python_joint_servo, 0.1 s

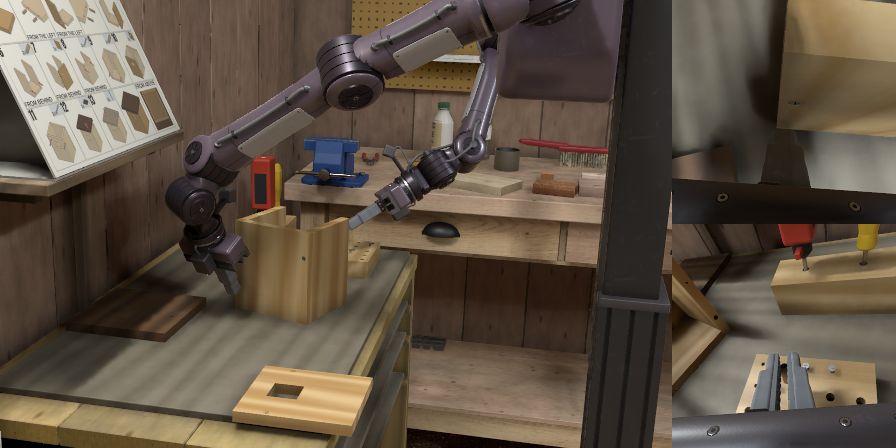R joints 45 64 -118 104 39 -16 -105, 431 -212 109, 76 36 -53, 31 -93 -18, 6. L joints 65 3 -130 17 -36 56 25, 577 108 59, -16 -49 -86, -95 30 1, 0. Torso joints 920. Base. Camera 19 1569 595, 24 -94 -26, -97 -25 2
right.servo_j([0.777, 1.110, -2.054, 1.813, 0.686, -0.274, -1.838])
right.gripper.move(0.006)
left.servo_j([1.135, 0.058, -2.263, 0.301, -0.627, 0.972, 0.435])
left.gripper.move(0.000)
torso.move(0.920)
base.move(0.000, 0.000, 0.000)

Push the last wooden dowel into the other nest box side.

right.servo_j([0.804, 1.127, -1.998, 1.867, 0.537, -0.350, -1.612])
right.gripper.move(0.000)
left.servo_j([1.135, 0.058, -2.263, 0.302, -0.627, 0.972, 0.435])
